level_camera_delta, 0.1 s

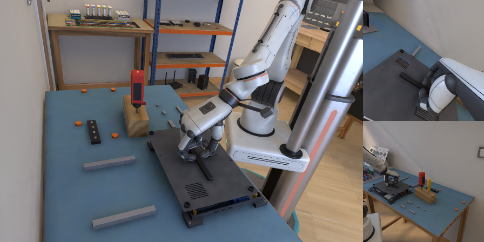R 107 493 593, -1 100 -1, -92 -2 -40, 2, tips 24 49 154, 26 80 156, 9 64 90, -15 60 80, -31 59 73. Base. Camera 1345, 7 52 85, 99 -13 0

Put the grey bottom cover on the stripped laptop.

R522514509501500498498t502516492i503484491m500500500r500500500l501500500 B500500500
